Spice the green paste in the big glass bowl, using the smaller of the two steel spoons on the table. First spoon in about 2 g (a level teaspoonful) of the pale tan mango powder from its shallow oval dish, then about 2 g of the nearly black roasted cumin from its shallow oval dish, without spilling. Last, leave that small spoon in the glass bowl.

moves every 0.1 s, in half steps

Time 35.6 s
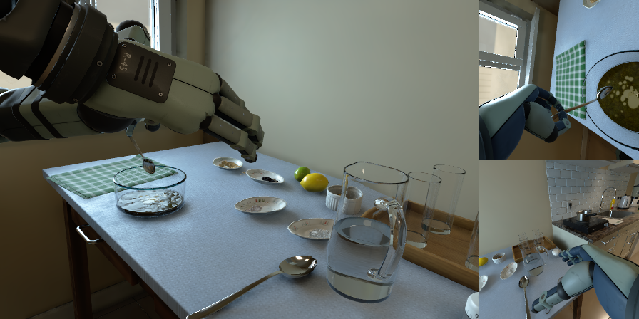C516 R490515331520561577597500476081t513490603i518589604m503590605r489590602e401490257 L433550466468593484527493404000t516468591i517458592m505462552r491464547e448519388

L521504557522490479500e502486512
L528510565520492481500
L533514571519492482500
L535516574519492482500t501492496i501507495
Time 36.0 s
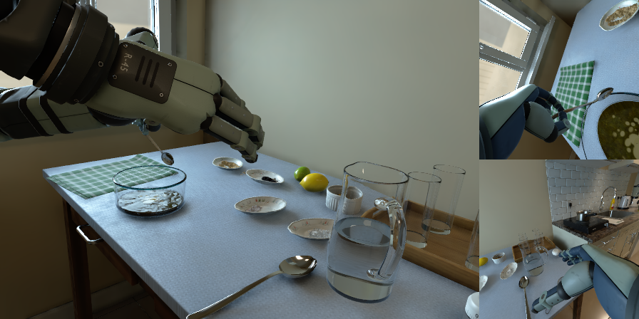C516 R490515331520561577597500476081t513490603i518589604m503590605r489590602e401490257 L441552480482598496533502406000t516468591i517458592m505462552r491464547e450517393

L535518574517494483500t501491495i501508494
L535518574516494484500t502490495i502509494
L537520576516494484500t502489494i502510493e514514548
L538522578517494483500e512520549
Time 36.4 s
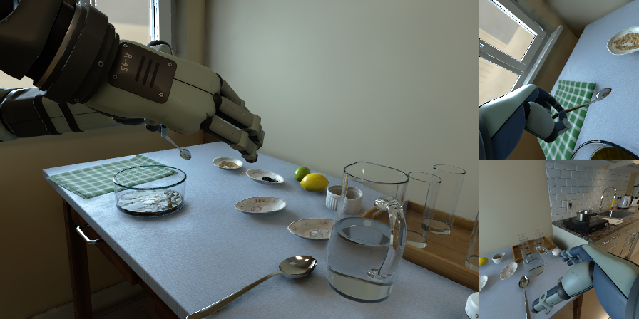C516 R490515331520561577597500475081t513490603i518589604m503590605r489590602e401490257 L449556494492600505538508408000t515468591i516458592m505462552r491464547e453519403

L540524576517494483500e509520549
L538524575516494484500e508520550
L540526576516494484500
L540530576517494483500
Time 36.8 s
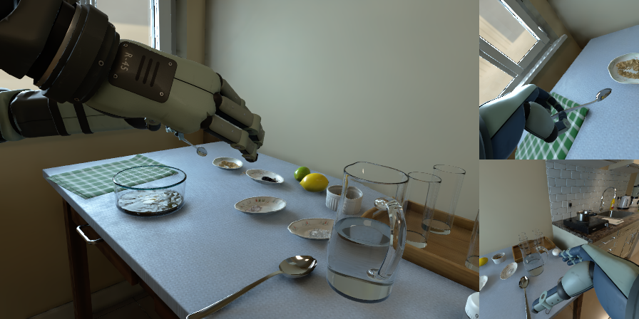C516 R490515331520561577597500475081t513490603i518589604m503590605r489590602e401490257 L459562513504598518544514411000t515468591i516458592m505462552r491464547e454523415

L541534575518494480500
L541536575518494480500
L540540571520492481500
L538546565522492479500
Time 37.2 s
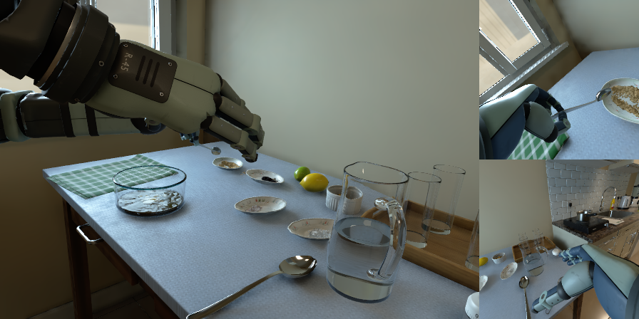C516 R490515331520561577597500476081t513490603i518589604m503590605r489590602e401490257 L469571529517593532551519416000t515468591i516458592m505462552r491464547e455528425

L533544556520492481500e494548536
L526538544519494482500
L519530529514496486500
L510518515510498490500
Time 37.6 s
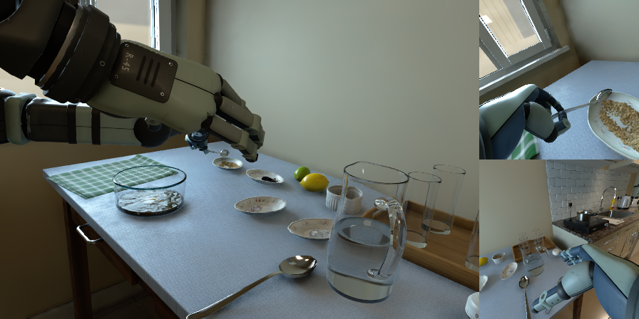C516 R490515331520561577597500476081t513490603i518589604m503590605r489590602e401490257 L475579538526587543557522421000t515468591i516458592m505462552r491464547e454536432

L502506506
hold
hold
hold
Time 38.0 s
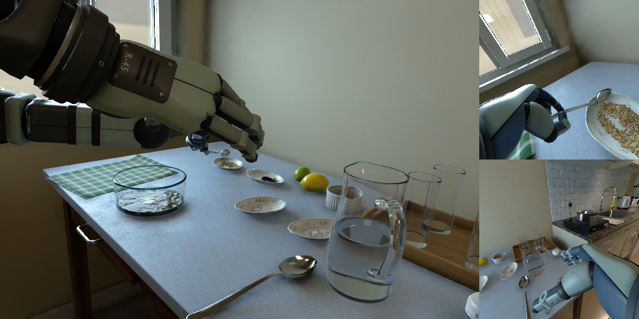C516 R490515331520561577597500476081t513490603i518589604m503590605r489590602e401490257 L476580539527586544557522421000t515468591i516458592m505462552r491464547e453537432

hold
hold
hold
hold
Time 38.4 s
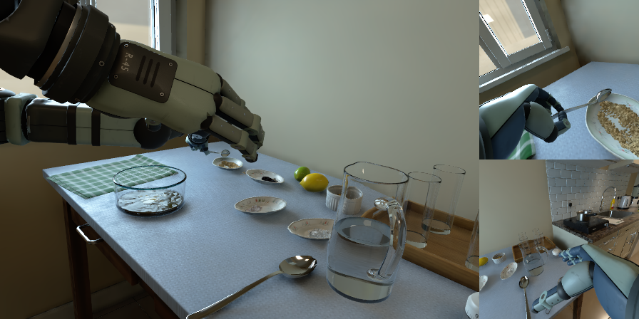C516 R490515331520561577597500476081t513490603i518589604m503590605r489590602e401490257 L476579539527586544557523421000t515468591i516458592m505462552r491464547e453537432

L499514496503496495500
L498530494507492489500
L501540492510492490500
L504538489508492491500
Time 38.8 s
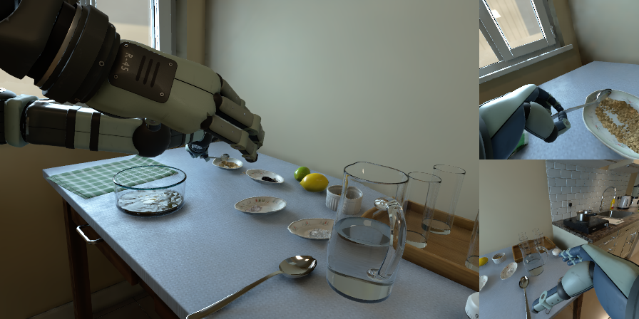C516 R490515331520561577597500476081t513490603i518589604m503590605r489590602e401490257 L476585538530582549562522425000t515468591i516458592m505462552r491464547e453541430

L509526482
L513508479
L515500474502500499500
L517498473
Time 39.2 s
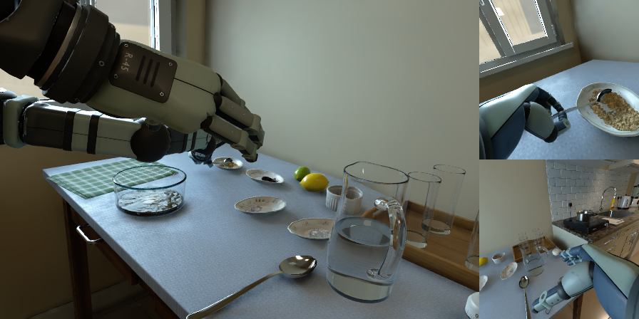C516 R490515331520561577597500476081t513490603i518589604m503590605r489590602e401490257 L479588534531580551564522426000t515468591i516458592m505462552r491464547e454543427

L517498473
L518498475497500497500
L512500483492498491500
L507500489486494483500e501480507
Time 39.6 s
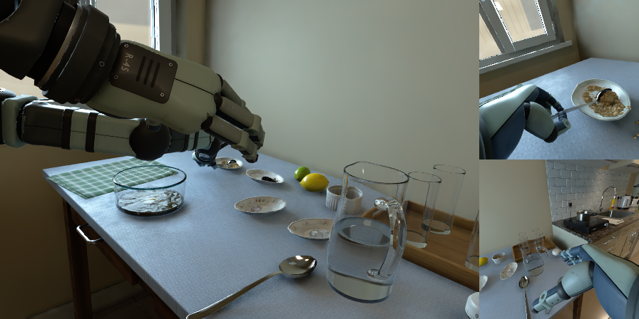C516 R490515331520561577597500476081t513490603i518589604m503590605r489590602e401490257 L483589529534581548566517427000t515468591i516458592m505462552r491464547e454541424

L502500493481492477500
L499500496478492474500
L497502497477492472500e499444527
L499502498477492472500
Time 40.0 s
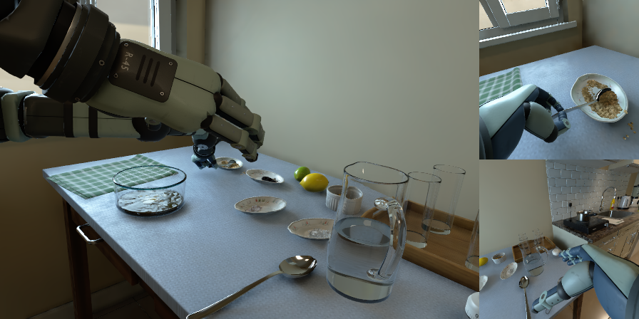C516 R490515331520561577597500476081t513490603i518589604m503590605r489590602e401490257 L484589528547580538571491430000t515468591i516458592m505462552r491464547e454532428

L499500498477490472500
L497502497476490473500
L499500496477490472500e486452537
L500500497477490472500t500489494i502510492
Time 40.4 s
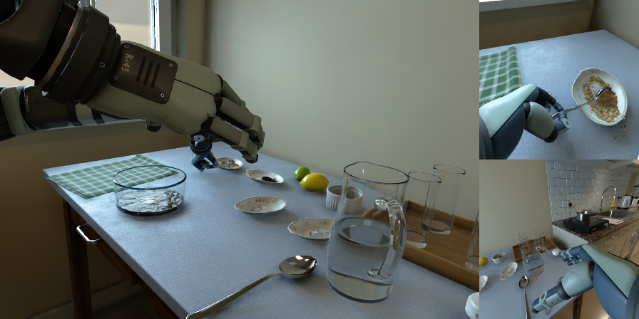C516 R490516331520561577597500475081t513490603i518589604m503590605r489590602e401490257 L484590527560575528572465439000t516468591i516458592m505462552r491464547e452522435

L502498496477492472500
L502500496477492472500e476456543
L499502496477490472500e468448550
L501500494476490473500
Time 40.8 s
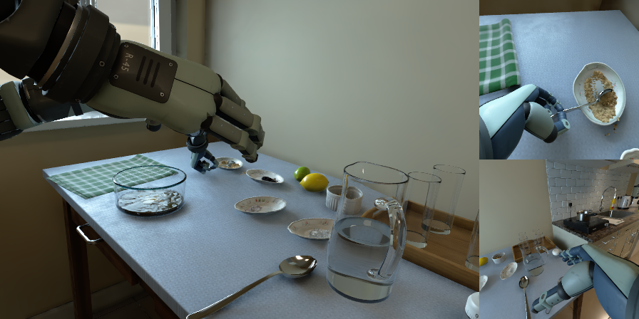C516 R490515331519561577597500476081t513490603i518589604m503590605r489590602e401490257 L485589526573565520566442453000t514468591i516458592m505462552r491464547e447512444

L502498496477490472500
L502498496477490472500
L502498496477490472500e466480546
L503498495477488472500
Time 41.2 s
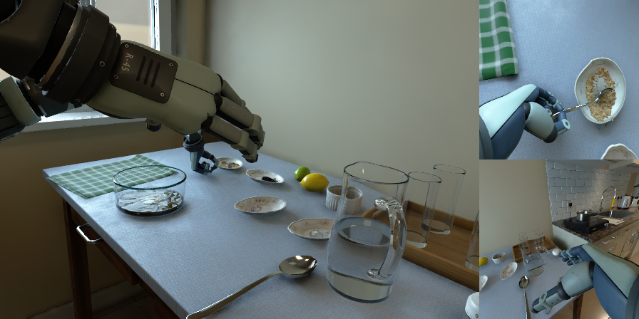C516 R490515331519561577597500476081t513490603i518589604m503590605r489590602e401490257 L487589525583553516555422469000t514468591i516458592m505462552r491464547e441507453

L503498495476488473500e461486547
L502498493476488473500e457486548
L502496496477488472500
L502496496477488472500e456496544
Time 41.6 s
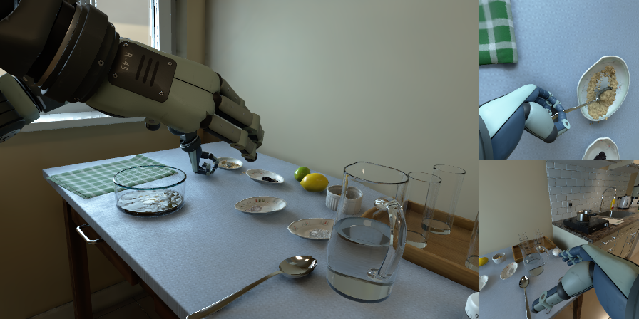C516 R490515331520561577597500476081t513490603i518589604m503590605r489590602e401490257 L488588525591538516540409489000t514468591i517458592m505462552r491464547e432503463

L503498495476488473500e453500547
L503500495476488473500e452504545
L503498495477488472500
L502496496479490471500
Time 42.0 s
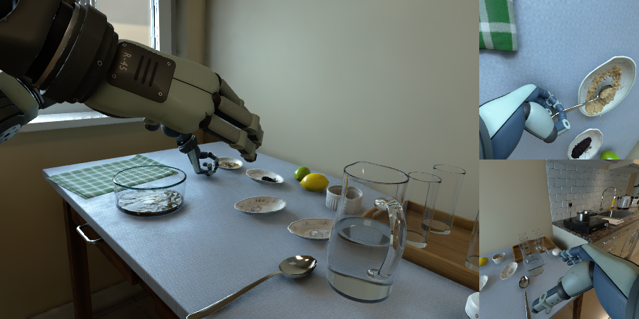C516 R490515331520561577597500476081t513490603i518589604m503590605r489590602e401490257 L489586524596523519522403508000t514468591i517458591m505462552r491464547e422503472

L500492497480490470500
L499486498486490470500
L494476499499494477500
L490470498511498485500
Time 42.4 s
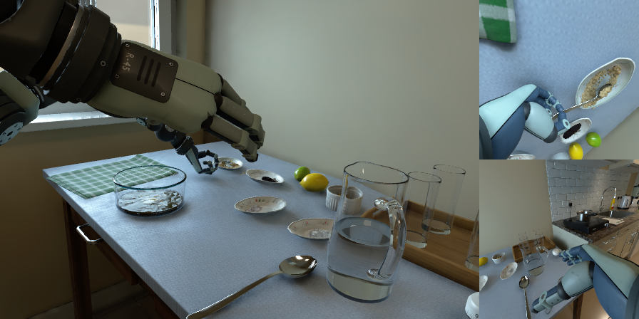C516 R490515331520561577597500475081t513490603i518589604m503590605r489590602e401490257 L489584524597508523504401516000t514468591i517458591m505462552r491464547e416505477

L489464499522500492500
L487464500527502496500
L490468500523502497500
L493478501516502497500t503489494i502510493
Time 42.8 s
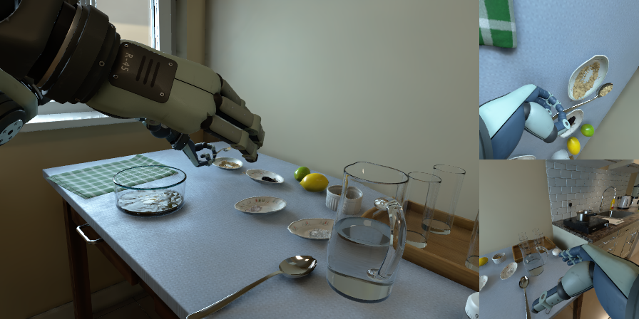C516 R490515331520561577597500476081t513490603i518589604m503590605r489590602e401490257 L487576525597499522499400498000t514468591i516458591m505462552r491464547e416499474

L494488502509500498500
hold
L499496498
hold
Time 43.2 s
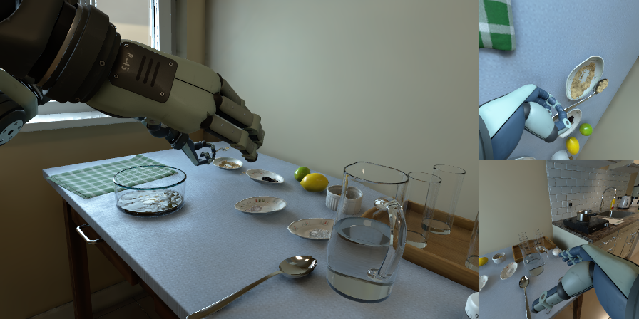C516 R490515331520561577597500476081t513490603i518589604m503590605r489590602e401490257 L486575525597498522499400496000t516468591i516458591m505462552r491464547e416498474

hold
hold
hold
hold
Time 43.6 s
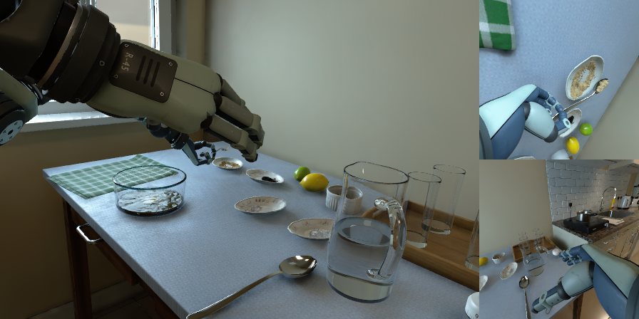C516 R490515331520561577597500476081t513490603i518589604m503590605r489590602e401490257 L486575525597498522499400496000t516468591i516458591m505462552r491464547e416498474

hold
L499498498503500500500
L499498498506500501500
L495496497511502501500
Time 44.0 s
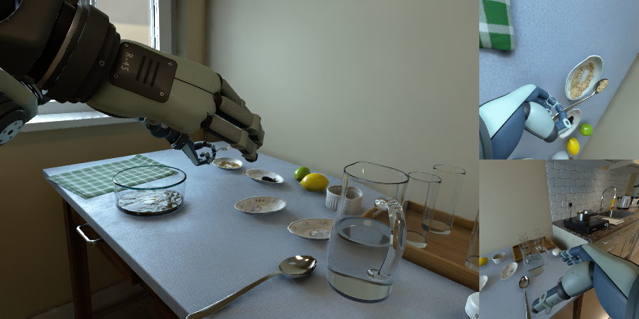C516 R490515331520561577597500476081t513490603i518589604m503590605r489590602e401490257 L487575525597498522499400493000t516468591i516458591m505462552r491464547e416498473

L491494495513504500500
L481490490513510500500
L473484483513516500500
L460480473512522498500
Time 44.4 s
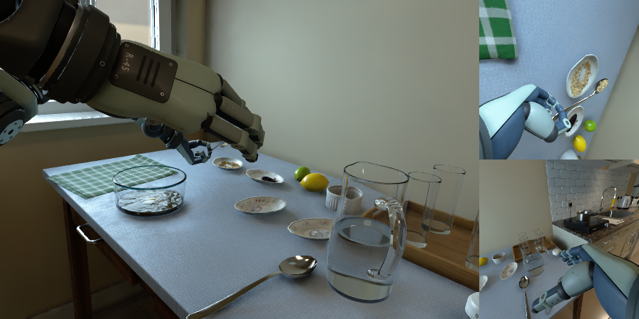C516 R490515331520561577597500476081t513490603i518589604m503590605r489590602e401490257 L482573522599496513498401483000t516468591i516458591m505462552r491464547e416497473

L449476464507526499500t500489493
L439474452504532499500
L434472443502534499500
L431476435500534500500
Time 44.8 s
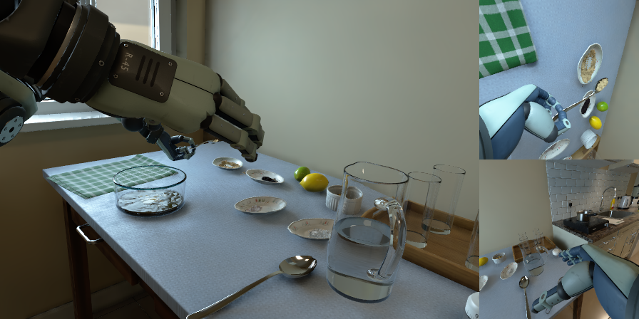C516 R490515331520561577597500476081t513490603i518589604m503590605r489590602e401490257 L469568511599496490494402482000t516468590i516458591m505462552r491464547e411493473

L430478431500534500500
L431478429500534500500e469482500
L434480430500532500500e466480500
L436484428500532500500e460478499
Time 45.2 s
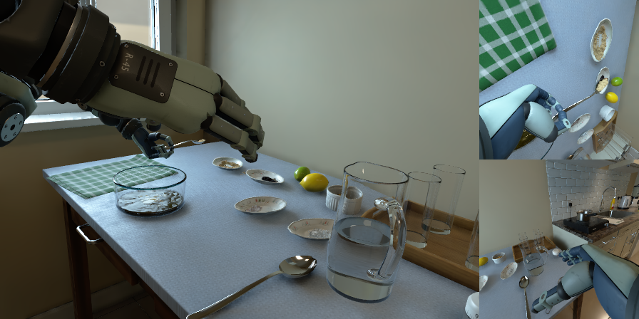C516 R490515331519561577597500476081t513490603i518589604m503590605r489590602e401490257 L454564495594496467490402483000t516468590i516458591m505462552r491464547e405488473

L436486428500532500500e467482498
L437488430500534500500e470486499
L441490435500534500500e470488499
L443494441500534500500
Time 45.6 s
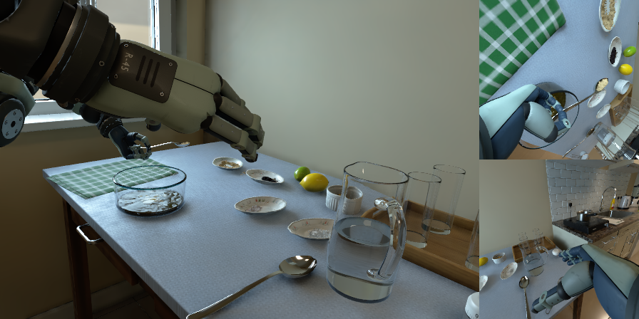C516 R490515331519561577597500476081t513490603i518589604m503590605r489590602e401490257 L441562480584496445486402486000t516468590i516458591m505462552r491464547e398485472

L447496448500536500500
L450500455500534503500e514510504
L455502462499532506500
L458504465499528511500
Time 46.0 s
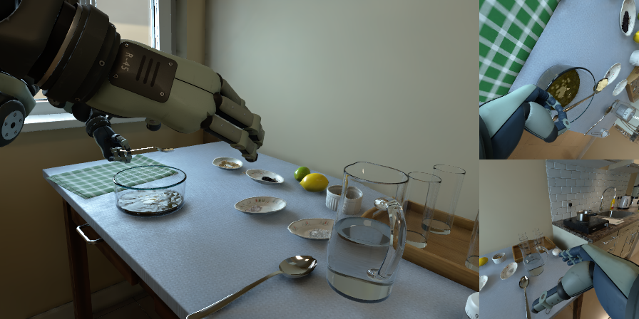C516 R490515331520561577597500476081t513490603i518589604m503590605r489590602e401490257 L431562472570498429486402489000t516468590i516458591m505462552r491464547e399485472

L458502465501522517500
L464500465502514524500
L470498467503508529500
L478498474504506533500
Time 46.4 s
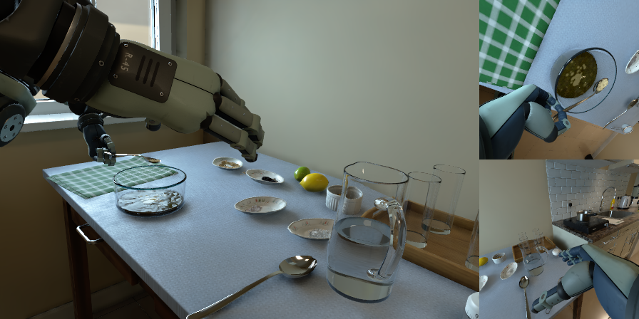C516 R490515331520561577597500475081t513490603i518589604m503590605r489590602e401490257 L423563465561510421501401489000t516468590i516458591m505462552r491464547e406482466

L485498481506506536500
L495498488508506535500
L505498496511508532500
L508500501515510531500
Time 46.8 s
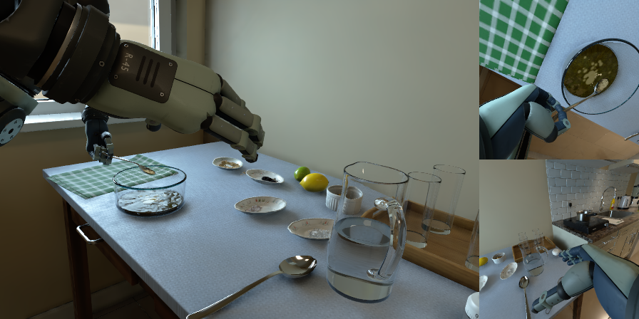C516 R490515331520561577597500475081t513490603i518589604m503590605r489590602e401490257 L423564462550532420529406480000t515468590i516458591m505462552r491464547e417478454

L511500504519514529500
L514500504520516525500
L514500504523518522500
L513500503524520519500
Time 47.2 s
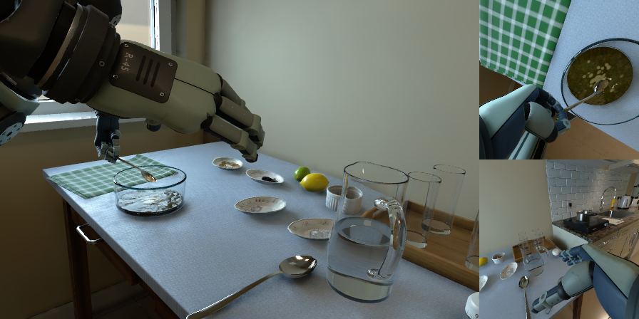C516 R490515331520561577597500475081t513490603i518589604m503590605r489590602e401490257 L425565463535551421541416464000t515468590i516458591m505462552r491464547e428479441

L511498504522522518500
L509496505524522517500e542522434
L508494504524524514500
L510492502526526512500
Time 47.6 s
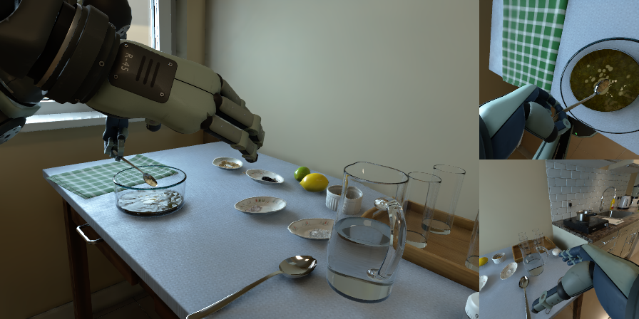C516 R490515331520561577597500475081t513490603i518589604m503590605r489590602e401490257 L427564464512569429542431441000t515468590i516458591m505462552r491464547e436483426

L508492501526526512500
L508492501525526511500
L507494502523526509500
L507494502523526509500
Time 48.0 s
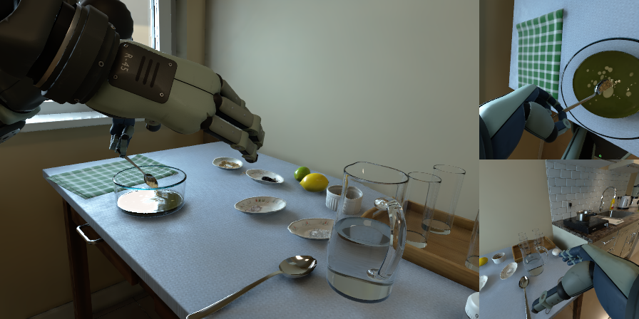C516 R490515331520561577597500475081t513490603i518589604m503590605r489590602e401490257 L429563465493581442533447422000t515468590i516458591m505462552r491464547e441488411

L506496501525526508500
L503496500525526505500
L503496500524528504500e506538435
L503494500524528504500e507546440
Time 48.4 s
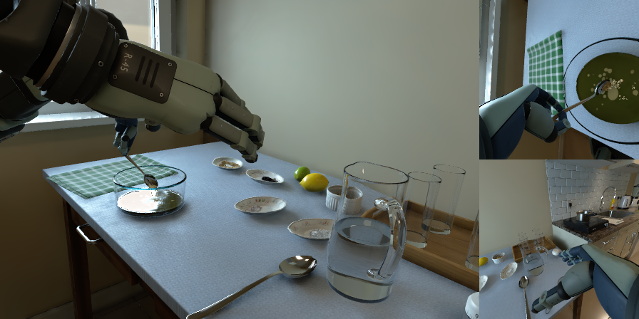C516 R490515331520561577597500475081t513490603i518589604m503590605r489590602e401490257 L430563465480590461517464408000t515468590i516458591m505462552r491464547e442495397

L501496502518522503500
L500500503508510501500e512538483
Lt499491495i502509494e521544503
L498500501t499494497i501506497e525550511
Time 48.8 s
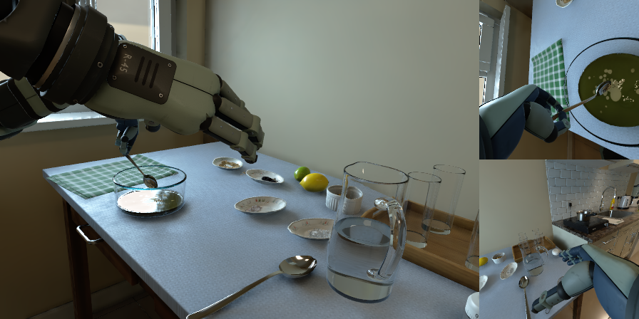C516 R490515331520561577597500475081t513490603i518589604m503590605r489590602e401491257 L430563466477592468511470405000t515468590i516458592m505462552r491464547e445504392

Lt499496497i501505497e522546511
L500498500507510499500
L501496502518522500500e502550467
L500496500523526502500t500495498e508586472
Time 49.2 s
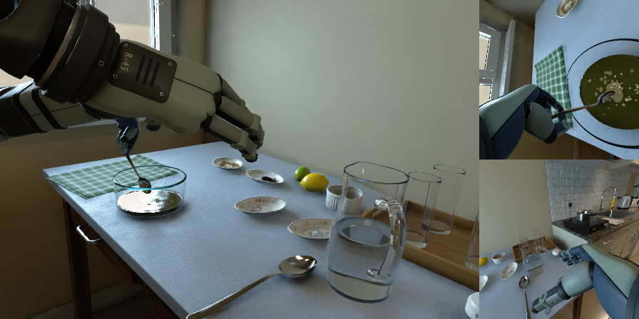C516 R490515331520561577597500476081t513490603i518589604m503590605r489590602e401490257 L430562466474594478501478402000t514468590i516458592m505462552r491464547e447514390

L502496499523526502500e511606485
L504498502518524500500e509588492
L504498502516520500500e502566496
L498498501511514501500
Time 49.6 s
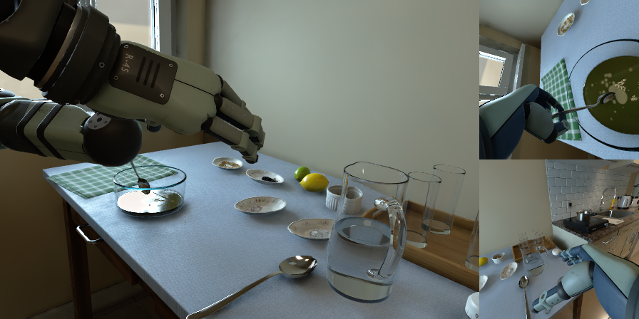C516 R490515331519561577597500476081t513490603i518589604m503590605r489590602e401491257 L431562466471595494487490401000t514468590i516458592m505462552r491464547e449533388

L497498503507508499500e496522495
L497498503504504499500
hold
hold
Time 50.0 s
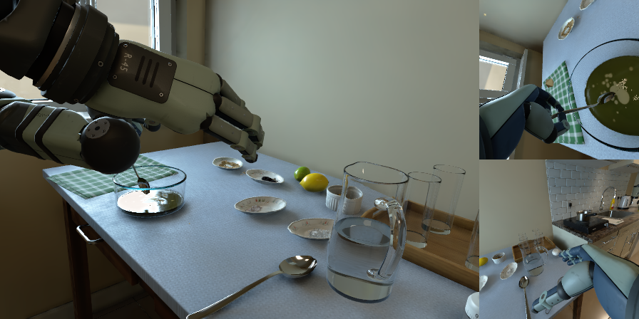C516 R490515331520561577597500476081t513490603i518589604m503590605r489590602e401490257 L431562466470595499483494402000t514468590i516458592m505462552r491464547e448535387

hold
hold
hold
hold
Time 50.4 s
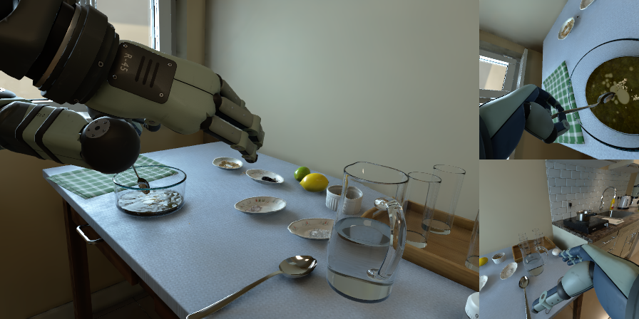C516 R490515331520561577597500476081t513490603i518589604m503590605r489590602e401490257 L431562466470595499483494402000t514468590i516458592m505462552r491464547e448535387

hold
hold
hold
hold
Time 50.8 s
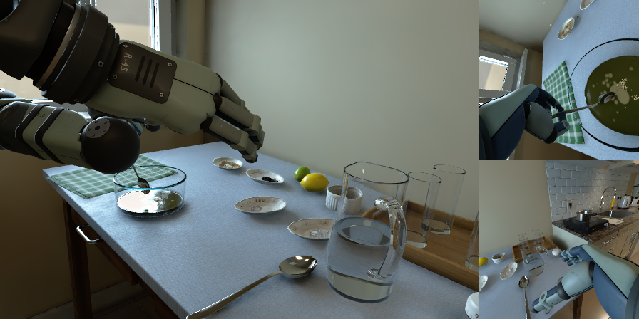C516 R490515331520561577597500476081t513490603i518589604m503590605r489590602e401490257 L431562466470595499483494402000t514468590i516458592m505462552r491464547e448535387

hold
hold
hold
hold
